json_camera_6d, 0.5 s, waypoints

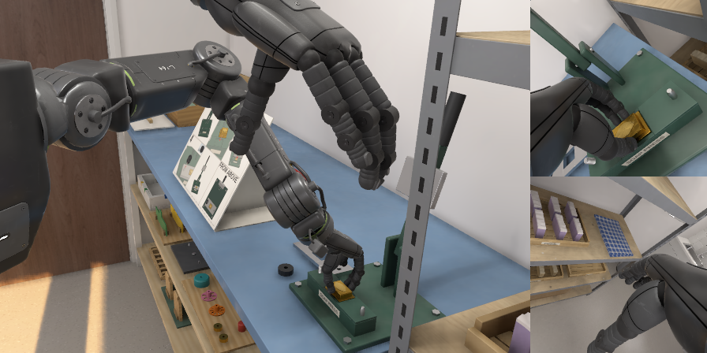R 27 -16 318, -1 93 36, 89 18 -42, 81, tips 13 -10 103, 18 89 104, 3 90 105, -11 90 102, -24 88 86. L 135 190 826, -1 92 39, -92 15 -36, 23, tips 13 -19 104, 20 -55 106, 6 -55 106, -8 -36 47, -18 -35 43. Base. Camera 532, 1 -93 -36
{"right": {"position": [0.027, -0.016, 0.318], "rotation": [0.457, -0.318, 0.831, 0.889, 0.176, -0.422], "gripper": 0.081, "thumb": [0.013, -0.010, 0.103], "index": [0.018, 0.089, 0.104], "middle": [0.003, 0.090, 0.105], "ring": [-0.011, 0.090, 0.102], "little": [-0.024, 0.088, 0.086]}, "left": {"position": [0.135, 0.190, 0.826], "rotation": [0.392, 0.357, -0.848, -0.920, 0.146, -0.364], "gripper": 0.023, "thumb": [0.013, -0.019, 0.104], "index": [0.020, -0.055, 0.106], "middle": [0.006, -0.055, 0.106], "ring": [-0.008, -0.036, 0.047], "little": [-0.018, -0.035, 0.043]}, "base": [0.000, 0.000, 0.000]}

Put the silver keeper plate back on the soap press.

{"right": {"position": [0.026, -0.016, 0.317], "rotation": [0.457, -0.317, 0.831, 0.889, 0.175, -0.423], "gripper": 0.081, "thumb": [0.013, -0.010, 0.103], "index": [0.018, 0.089, 0.104], "middle": [0.003, 0.090, 0.105], "ring": [-0.011, 0.090, 0.102], "little": [-0.024, 0.088, 0.086]}, "left": {"position": [0.129, 0.128, 0.887], "rotation": [0.398, 0.299, -0.867, -0.917, 0.136, -0.374], "gripper": 0.065, "thumb": [0.013, 0.002, 0.104], "index": [0.020, -0.079, 0.105], "middle": [0.006, -0.079, 0.105], "ring": [-0.008, -0.034, 0.052], "little": [-0.018, -0.033, 0.047]}, "base": [0.000, 0.000, 0.000]}
